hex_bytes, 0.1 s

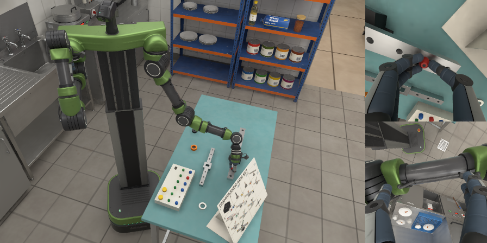R -504 792 1165, 0 100 0, 17 0 -98, 126, tips 0 -75 146, 12 74 147, -12 74 147. L 375 1513 1200, 2 100 6, 0 6 -100, 9, tips 0 12 144, 12 -13 146, -12 -14 146. Base. Camera 2451, 2 68 74, 100 -3 0

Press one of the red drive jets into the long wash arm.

8008008008008008000008008008008008008008008008007FB7FA7FB7F1802800FFF800800800800800800800800800800800800
